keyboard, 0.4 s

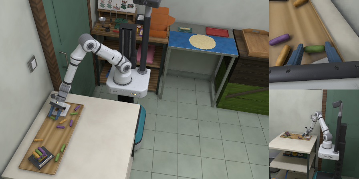R -518 1323 1022, -35 65 -68, -89 0 46, 51. Base. Camera 2180, 3 71 71, 100 -5 0

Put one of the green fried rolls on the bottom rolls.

> d16 r43 w39 k1 q9 j2 x1
